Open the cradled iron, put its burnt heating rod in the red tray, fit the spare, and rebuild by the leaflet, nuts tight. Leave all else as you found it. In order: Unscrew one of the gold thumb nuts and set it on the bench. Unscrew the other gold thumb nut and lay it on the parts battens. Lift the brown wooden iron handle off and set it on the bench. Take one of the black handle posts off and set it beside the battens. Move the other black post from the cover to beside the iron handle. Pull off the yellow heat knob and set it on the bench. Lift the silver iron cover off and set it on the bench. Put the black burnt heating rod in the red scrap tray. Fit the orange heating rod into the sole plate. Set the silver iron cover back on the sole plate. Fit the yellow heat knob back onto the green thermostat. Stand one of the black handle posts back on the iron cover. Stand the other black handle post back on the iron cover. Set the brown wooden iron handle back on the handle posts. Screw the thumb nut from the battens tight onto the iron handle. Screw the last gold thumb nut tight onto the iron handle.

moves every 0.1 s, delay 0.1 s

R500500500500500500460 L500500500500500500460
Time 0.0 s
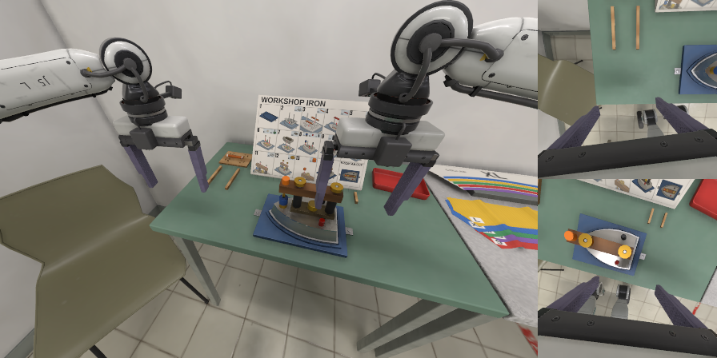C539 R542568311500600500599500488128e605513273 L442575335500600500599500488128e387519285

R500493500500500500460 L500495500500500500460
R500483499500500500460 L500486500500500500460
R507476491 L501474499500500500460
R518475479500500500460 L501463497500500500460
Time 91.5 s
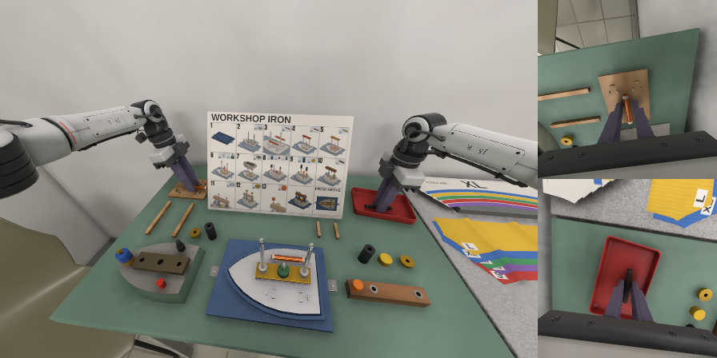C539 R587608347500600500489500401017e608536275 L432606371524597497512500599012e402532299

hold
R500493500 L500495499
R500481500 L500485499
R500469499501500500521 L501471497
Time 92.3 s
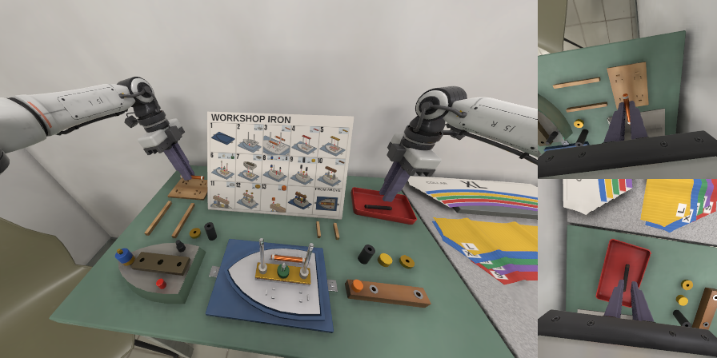C539 R585590343500600501489501401035e612526271 L434589365523597498512499599011e395522293

R484485459 L514488453
R483495455499500500500 L517497451
R482499454 L520500451
R482504454 L523501452
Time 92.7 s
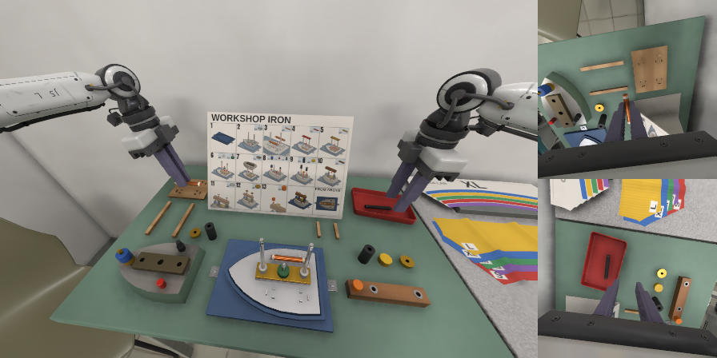C539 R579584325500600501489501401038e620525261 L440584345523597498512499599011e383519281

R483510455 L525501454499499499500
R486520461 L527500455e492497489
R489533471 L530500456e496495493
R493536482 L532500458e500495498
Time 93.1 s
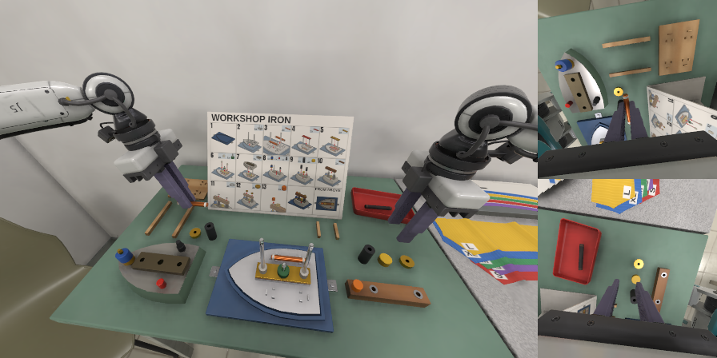C539 R572590308500600501489501401038e625528254 L451584325524597498511499599011e379519276

R497530492 L533500459e504494502
R499519497 L534500460e508491506
R499508499 L536500461
L536500462
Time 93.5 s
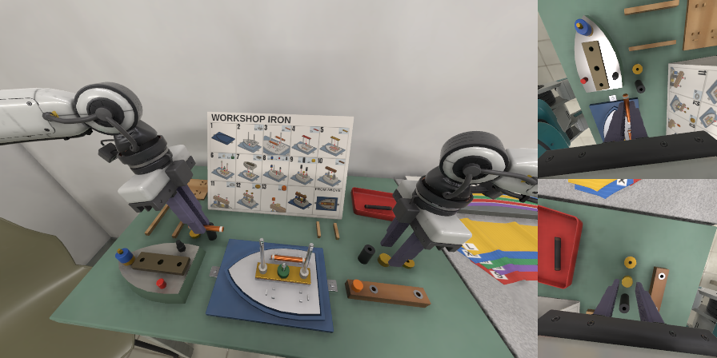C539 R571601304500600500489500401038e626531253 L465584307524597498511499599011e382515278

L536500462
L535506465
L531516469e527488518
L523523477
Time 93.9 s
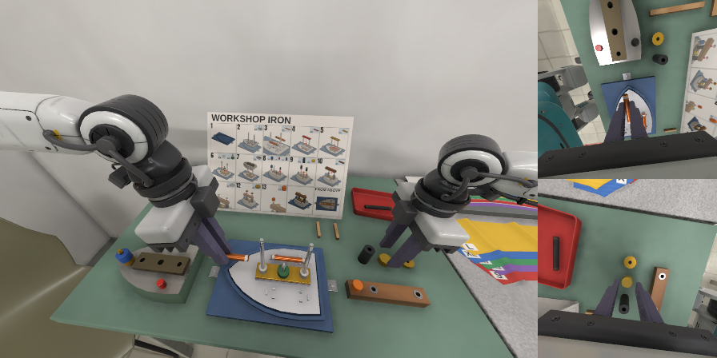C539 R570602304500600500489500401038e626532253 L481586291524597498511499599011e392509286

L511524488
L504519496
hold
L500502500
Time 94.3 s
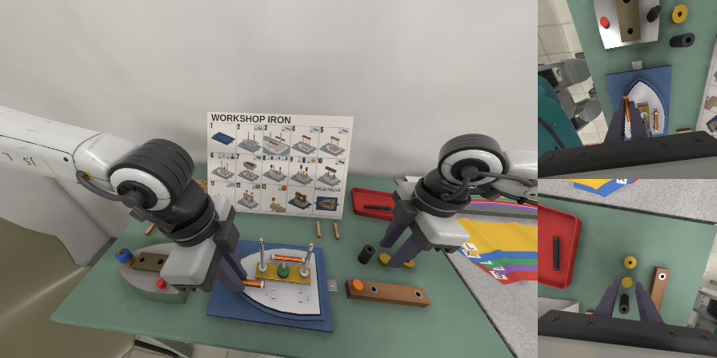C539 R571601304500600500489500401038e626531253 L485595286524597497511500599011e396510290

hold
hold
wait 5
L505500500500500502500
L511500499500500504500
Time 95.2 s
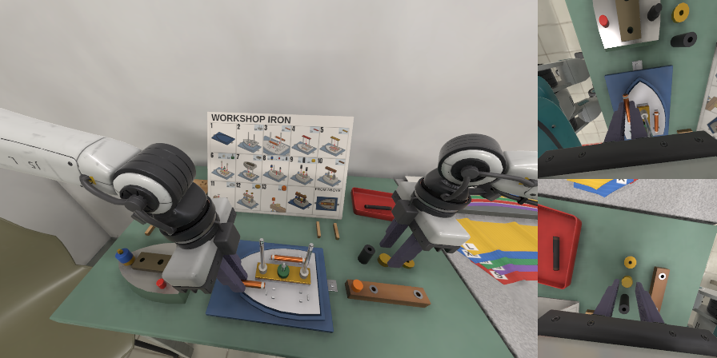C539 R571601304500600500489500401038e626531253 L485595286524597497511500599011e398510290

L517500499501500506500
L522501498501500505500
L525501497501500505500
L525501497500500504500
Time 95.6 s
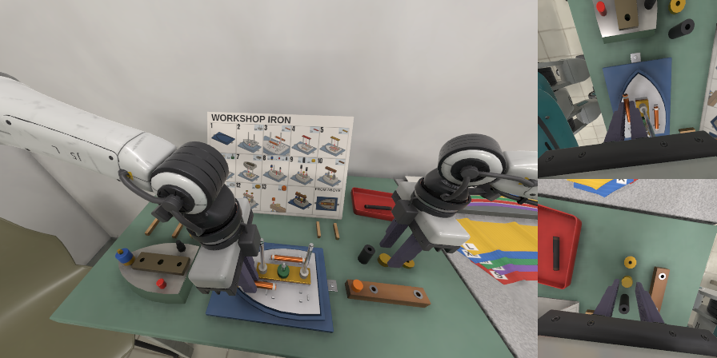C539 R571601304500600500489500401038e626531253 L493595285516599498511500599011e414506297

L525500498501500504500e540491507
L523500498501500505500e539492505
L519500498501500505500e533495503
L514501498500500504500e525498502
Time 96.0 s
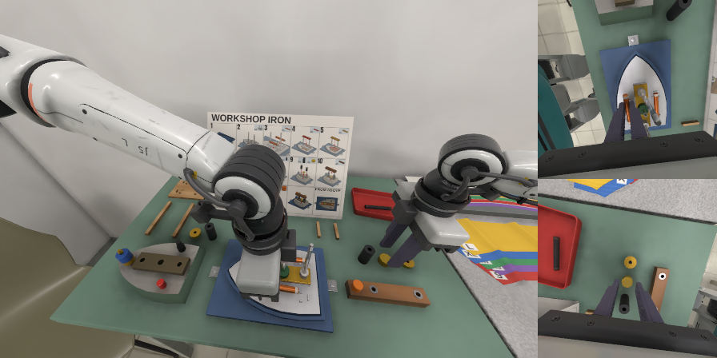C539 R570601304500600500489500401038e626532253 L504595284508600499511500599011e430503299

L507505499e515500501
L502509499
L500509500
L500507500
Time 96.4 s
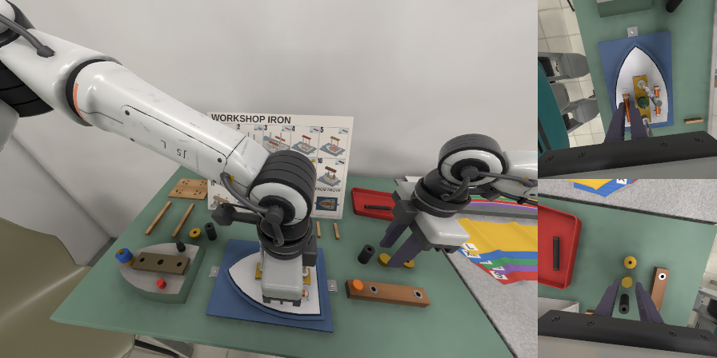C539 R571601304500600500489500401038e626531253 L506598284505600499511500599011e435503300

L500505500
L500505500
hold
hold
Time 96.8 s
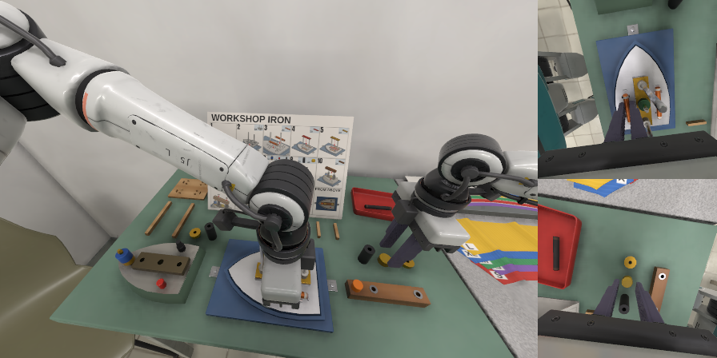C539 R571601304500600500489500401038e626531253 L506600284505600499511500599011e435504301

hold
L500502500500500500509
L500505500
L499507500
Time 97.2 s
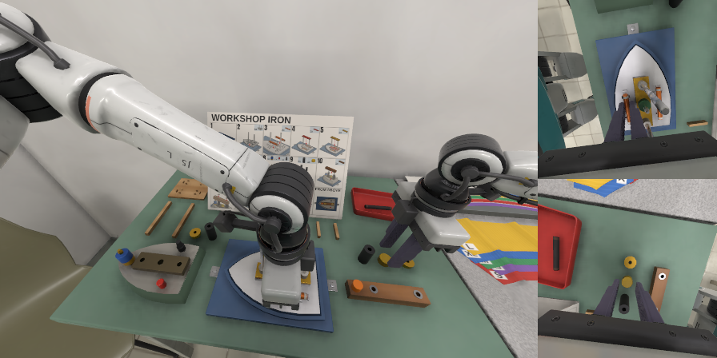C539 R571601304500600500489500401038e626531253 L507601284506600499511500599011e435505301

L499507500
L500504500
L500502500500500501509
hold
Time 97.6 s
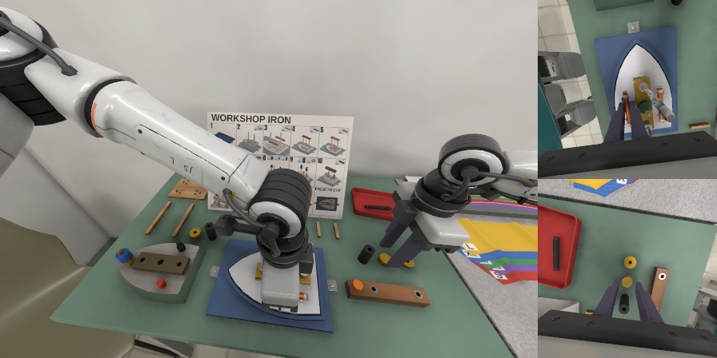C539 R571601304500600500489500401038e626531253 L506603284505600499511500599012e436506301

hold
L500501500
L500503500500500500510
L500503500500500500505
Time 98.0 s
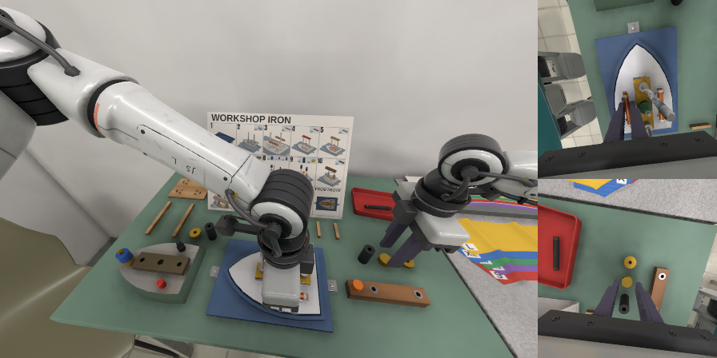C539 R571601304500600500489500401038e626531253 L506604284505600499511500599021e436506301

hold
hold
hold
hold
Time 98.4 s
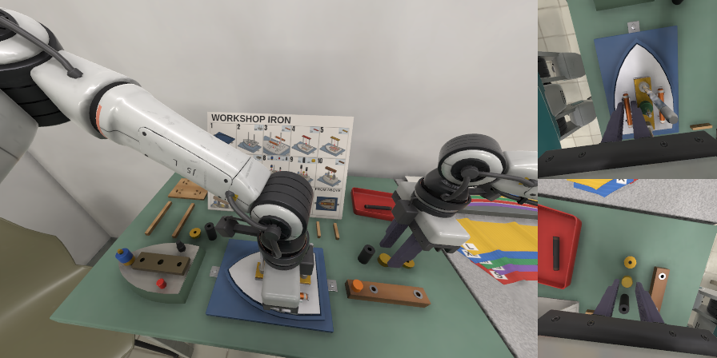C539 R571601304500600500489500401038e626531253 L506604284505600499511500599017e436506301

L500498500
L500486500
L500473500
R500500500 L496464501
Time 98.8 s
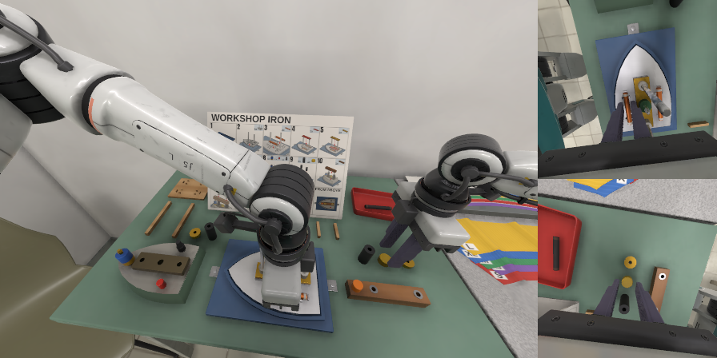C539 R571601304500600500489500401038e626531253 L506598284505600499511500599017e434504300

L489462501500500501500
L474470503
L460482504500500501500e457494487
L453492505500500501500e451500486
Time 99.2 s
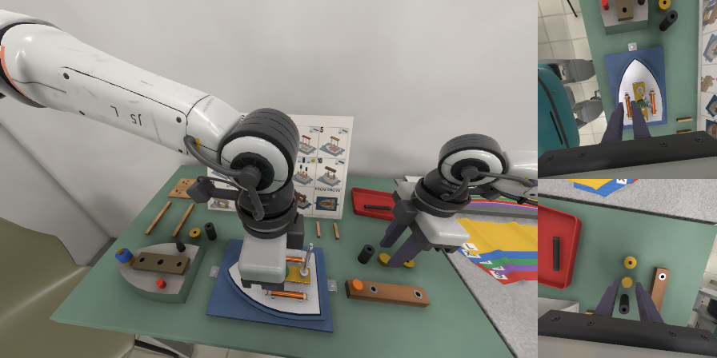C539 R571601304500600500489500401038e626531253 L496585285505600500511500599017e421499295

L451497506500500501533e450507485
L449500507500500502500e449511482
L449501509e451513478
L450500510500500502500
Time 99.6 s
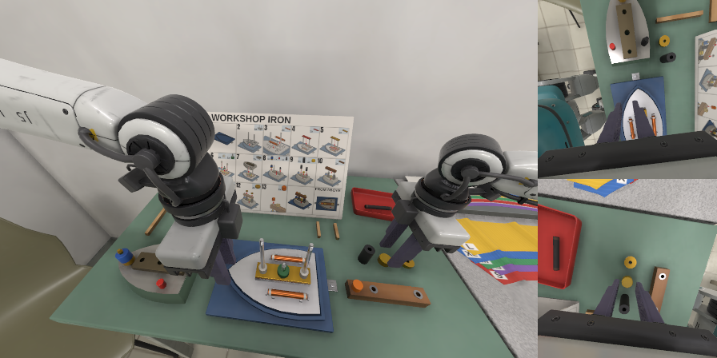C539 R571601304500600500489500401038e626531253 L474584288504600500511500599046e398503287

L450500512
L450501513500500502500
L450501514
L451501514500500502500e468521467
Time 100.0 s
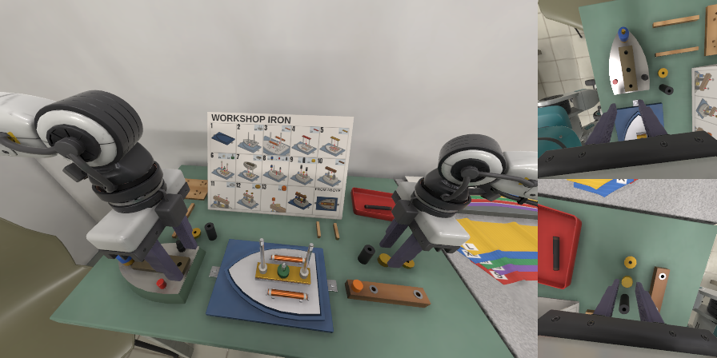C539 R571601304500600500489500401038e626532253 L453585293503600500511500599050e378514274

L454501514
L463502511500500502500
L474503508500500503500
L486502505
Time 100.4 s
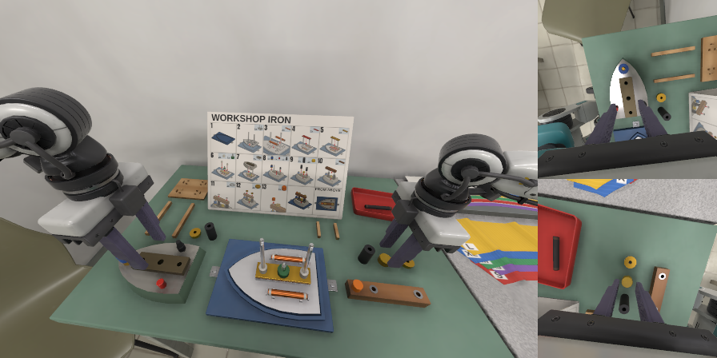C539 R571601304500600500489500401038e626531253 L437585298501600499512501599050e370522263

hold
hold
hold
hold
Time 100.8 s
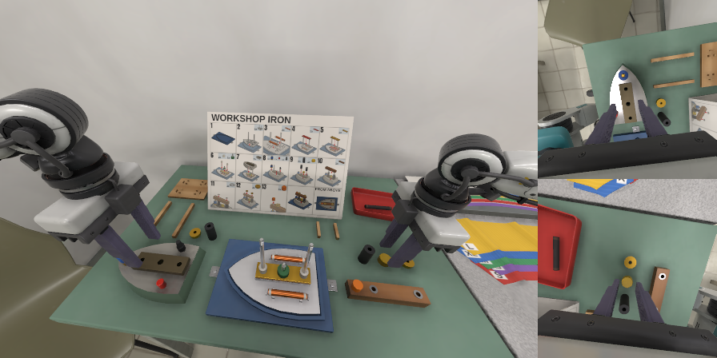C539 R571601304500600500489500401038e626531253 L436585298500600499511501599050e370522263

hold
hold
L500509500
L500518500
L500525500
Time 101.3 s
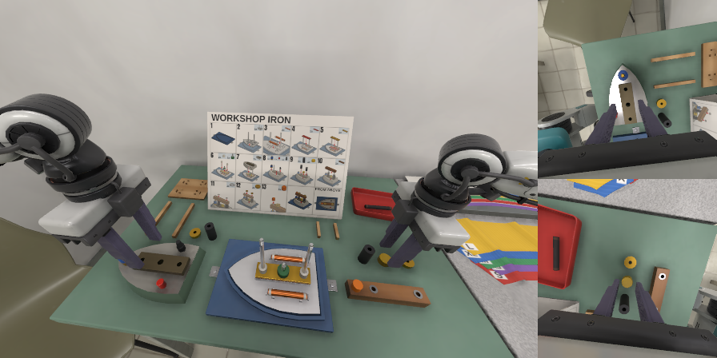C539 R571601304500600500489500401038e626531253 L435589298499600499511501599050e370523263

L500527500
L500524500
L500517500
L500509500
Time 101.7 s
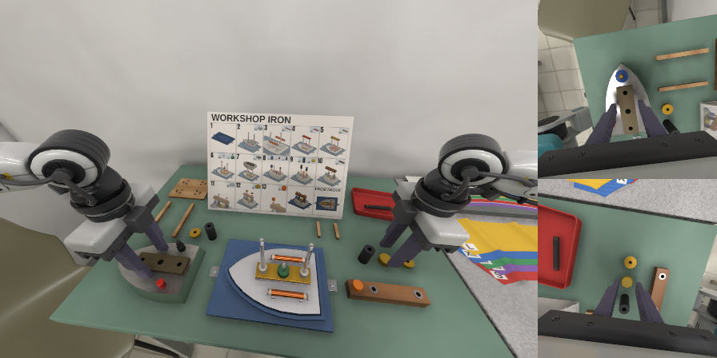C539 R571601304500600500489500401038e626531253 L436599298500600499511501599050e370526264

hold
hold
hold
L500500500501500500460
L500500500501500500460
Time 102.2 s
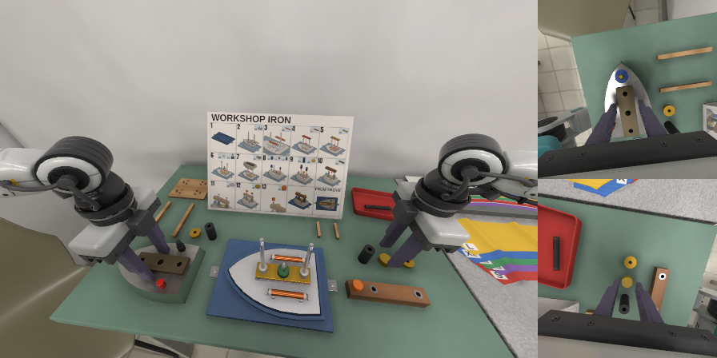C539 R571601304500600500489500401038e626531253 L436600298500600500511500599050e369526264

L500500500500500500460
hold
L500500500500500500460
L500500500500500500490
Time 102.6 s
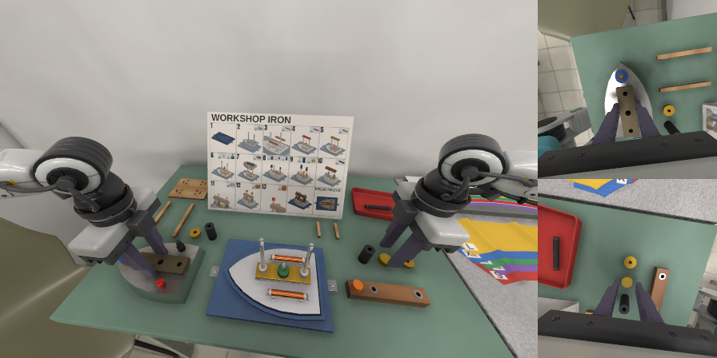C539 R571601304500600500489500401038e626531253 L436600298500600500511500599036e369526264

L500494500500500500490
L501483500500500500490e500492498
L503468501e502486499
L504453500
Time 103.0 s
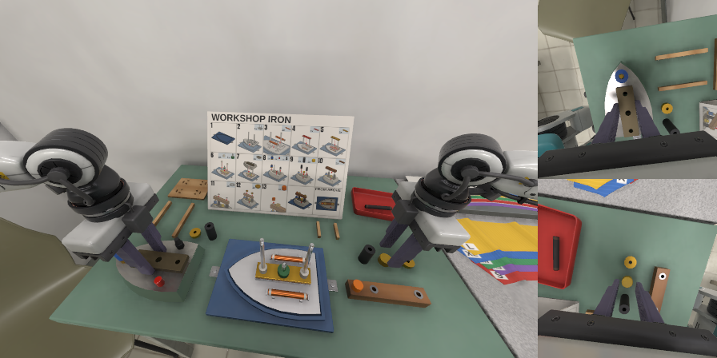C539 R571601304500600500489500401038e626531253 L436593298500600500511500599036e370523263

L508446500500500500500
L513445499
L520448499
L527452498e521466514
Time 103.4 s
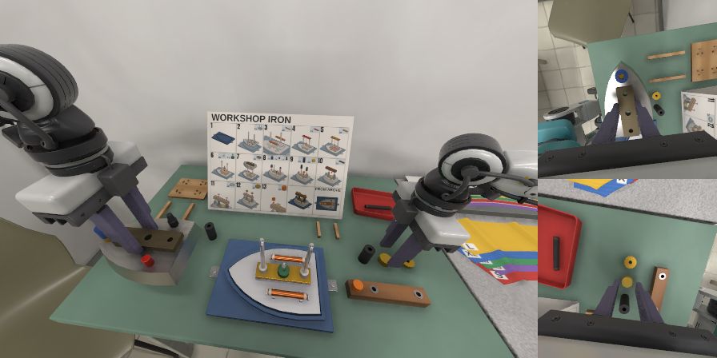C539 R571601304500600500489500401038e626531253 L442570298500600500511500599036e374514267

L536460497e527463517
L544469497e533464520
L550479497e538468521
L553489496e542473521
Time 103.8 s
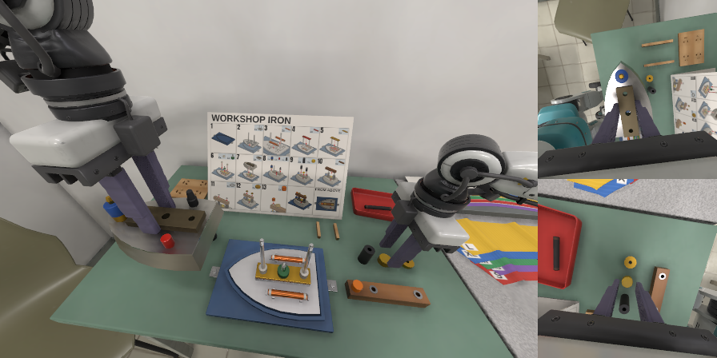C539 R571602304500600500489500401038e626532253 L460557297500600500511500599036e389498275

L555496496e545477521
L555499496e547480520
L555499497e549483517
L556499497e550486514
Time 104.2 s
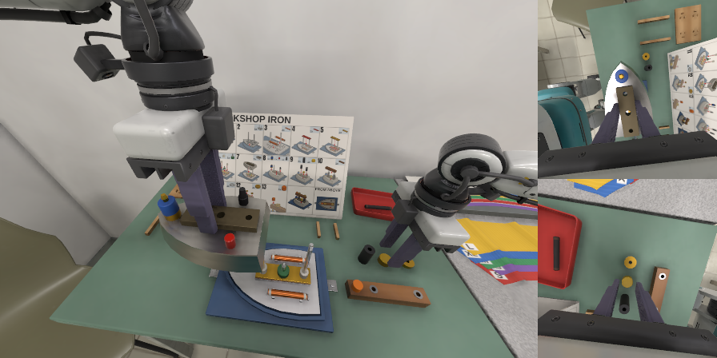C539 R571601304500600500489500401038e626531253 L483556295499600500511501599036e410489284

L553504497e549491512
L548512497e545496511
L534519498e532502509
L515524500e515506508
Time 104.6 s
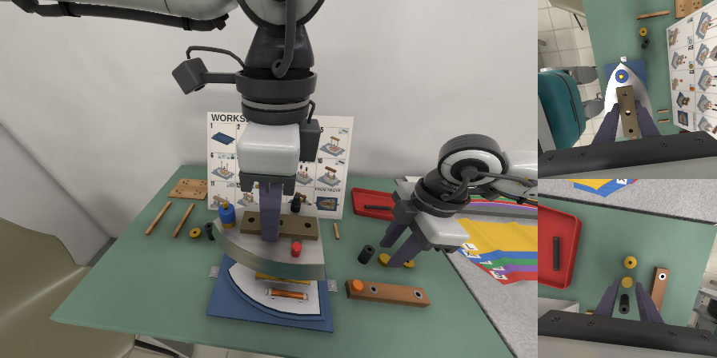C539 R570602304500600500489500401038e626531253 L503561293499600500511501599036e429487289

L502520501
L499509501
hold
hold
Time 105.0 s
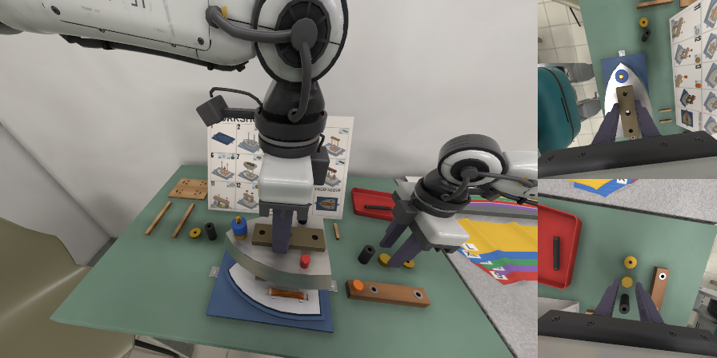C539 R571602304500600500489500401038e626531253 L504566293500600500511500599036e430489290

hold
R500500500
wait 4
L499500500
L498502500
L499503500
L500503500
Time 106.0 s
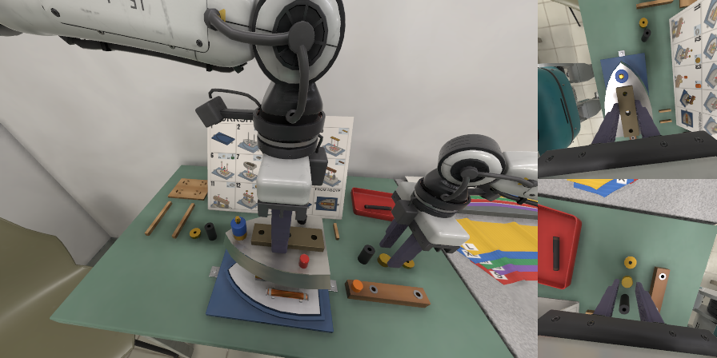C539 R571602304500600500489500401038e626532253 L504567293500600500511500599036e429489290

L500506500
L499509500
L499511500
L500510500
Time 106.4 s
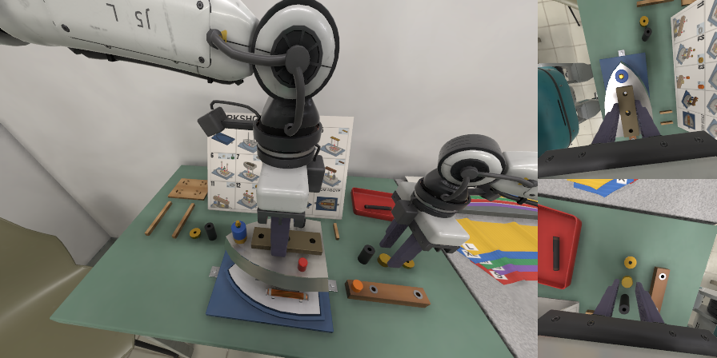C539 R571602304500600500489500401038e626531253 L504571294500600500511500599036e430491292

hold
L500500500
hold
hold
R500509500 L500507500
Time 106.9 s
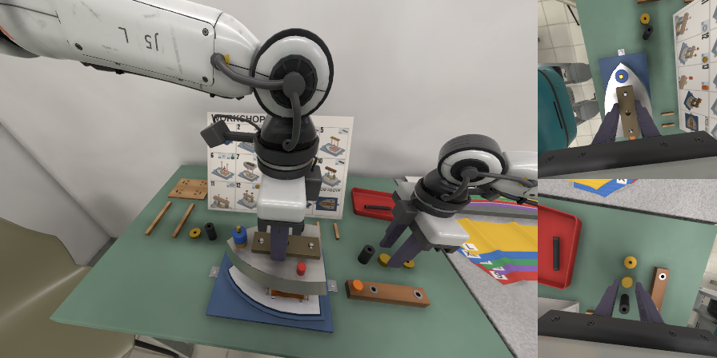C539 R571602304500600500489500401038e626532253 L504573294500600500511500599036e430491292

R500517500 L500516500
R500519500 L500524499
R501515500 L500526500
R500508500 L500524500e506506504
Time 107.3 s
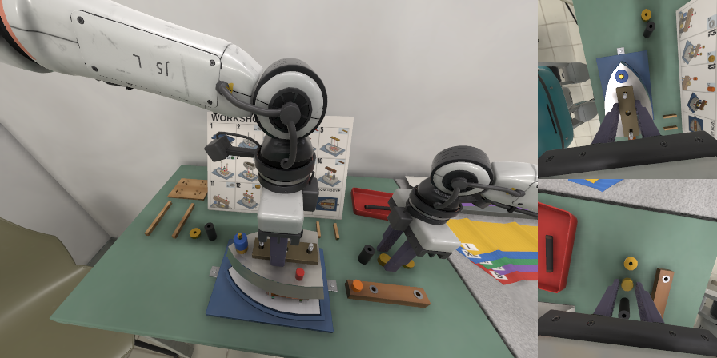C539 R571608304500600500489500401038e626534253 L504581293500600500511500599036e431495295

L500520499
L500514499
L500510500
L500509500
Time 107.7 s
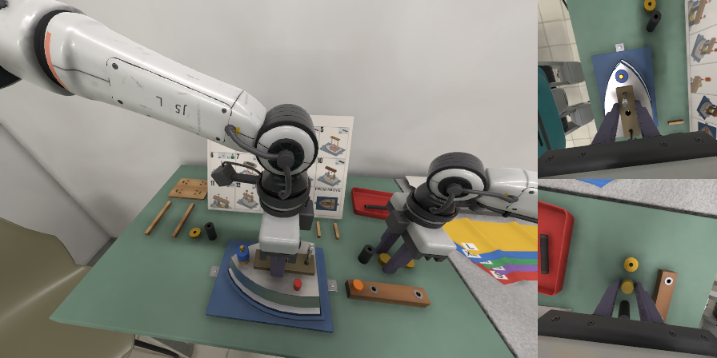C539 R571609304500600500489500401038e626534253 L504589293500600500511500599036e433497296

L500508500
L500508500
L500508500
hold
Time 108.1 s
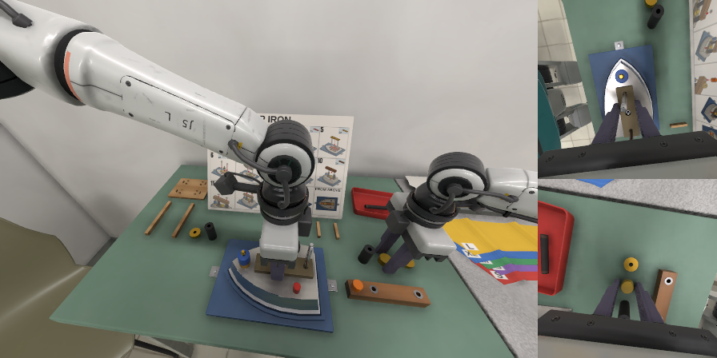C539 R571609304500600500489500401038e626534253 L504594294500600500511500599036e434498297

hold
R500500500500500500462 L500501499500500500514
hold
hold
hold
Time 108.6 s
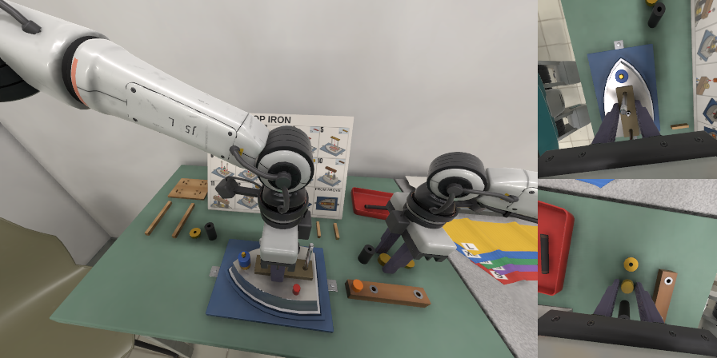C539 R571609304500600500489500401036e626534253 L504594294500600500511500599042e434498297

hold
hold
L500498501
L500489501
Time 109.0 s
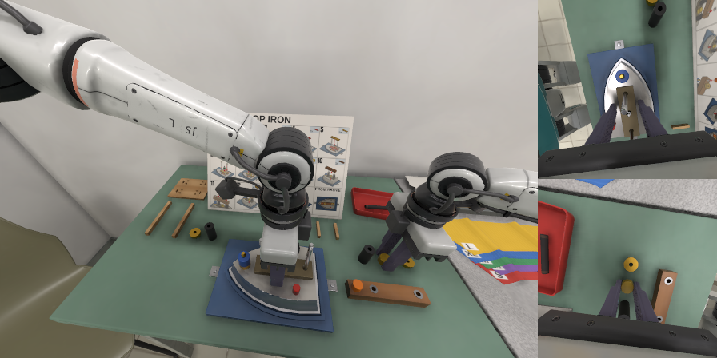C539 R571609304500600500489500401027e626534253 L504594293500600500511500599050e434498297

R500498500 L500477500
R500489500 L499464500
R499476500e499488500 L500455500
R496461499 L500453500
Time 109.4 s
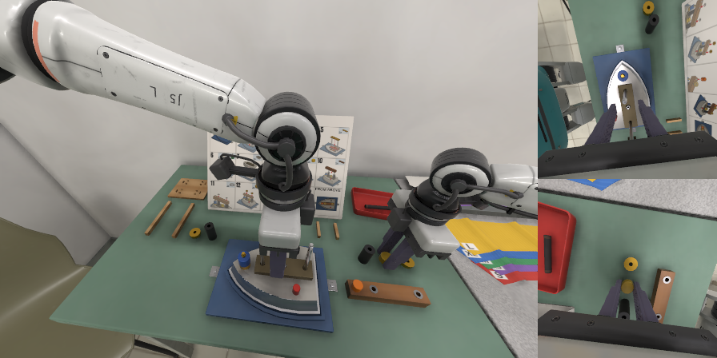C539 R570604304500600500489500401027e626532253 L504580294500600500511500599050e431494294

R492451498 L498456501500500500486e493484487
R487448498 L485468509
R481448497 L472481518
R472452495 L462493525
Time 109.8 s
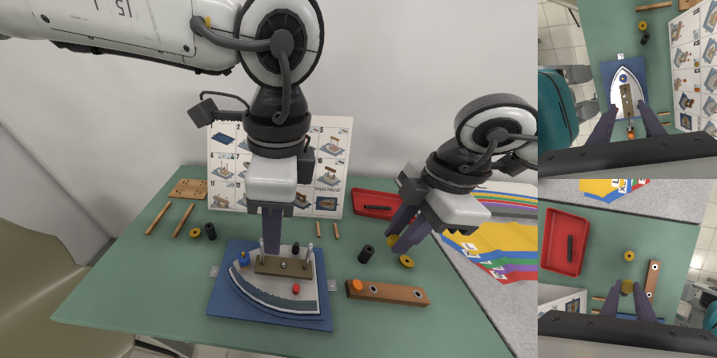C539 R565582303500600501489500401027e623524256 L498566297501600500511500599041e423490290

R465459493e480474519 L457499528
R458467492e475474522 L455500528
R452475491e471477524 L455501528
R448485491 L456506528
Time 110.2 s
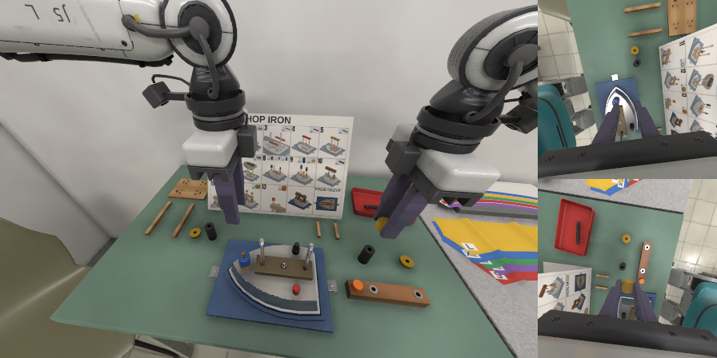C539 R547567300500600500489500401027e613513265 L479565310501600500511500599036e406496288

R446492491 L458513527
R445497490 L464525523e477516495
R445500489 L471536518
R448507490 L481544513
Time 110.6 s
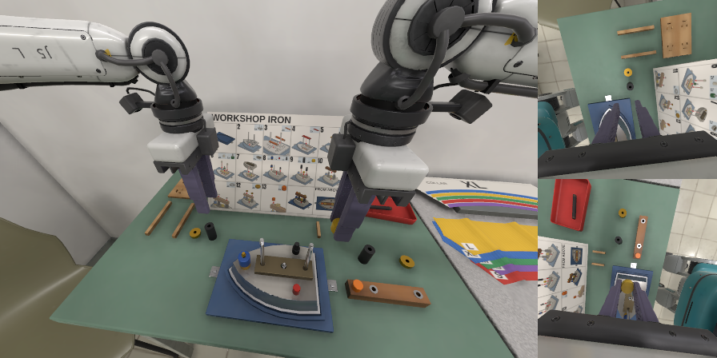C539 R524565295501600500489500401027e595507277 L463576320500600500511500599036e396504286

R454515492 L489547508
R472532495e478507513 L495539504
R491546498e494516509 L498527501
R500543500 L500514500
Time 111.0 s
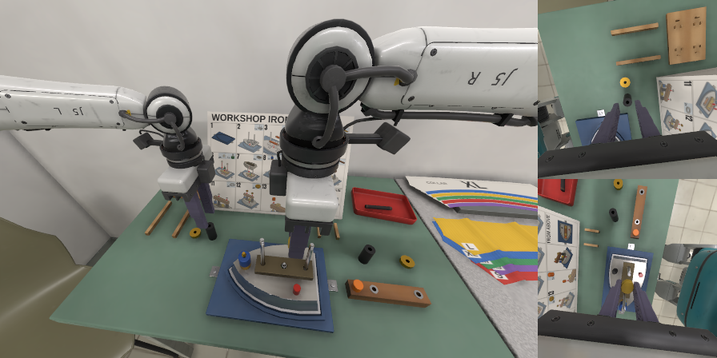C539 R511577293501600500489500401027e585509283 L460592322500600500511500599036e394511288

R501531500
R501516500 L500500500
hold
hold
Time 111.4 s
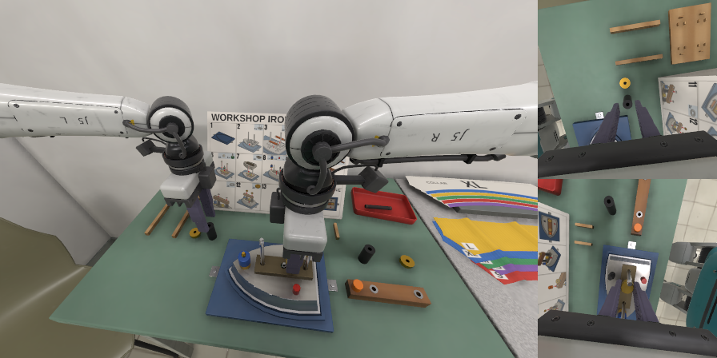C539 R511586293500600500489500401027e585513284 L460593322500600500511500599036e394512288

R500500500
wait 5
R496500501
R492501501
R490502501
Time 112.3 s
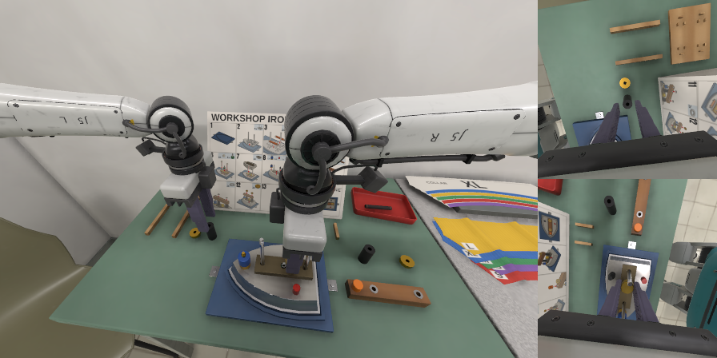C539 R510586293500600500489500401027e584513285 L460593322500600500511500599036e394512288

R491502501
R495503501
R498505500
R500506500
